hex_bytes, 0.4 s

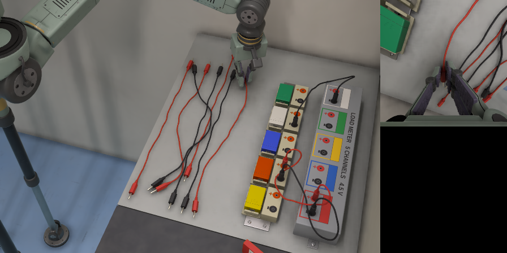R 143 1050 1053, -1 100 6, -98 0 -21, 12. Base. Camera 1084, -1 77 64, 100 1 0

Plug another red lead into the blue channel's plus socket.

5C96FA666800800800EC4800800800
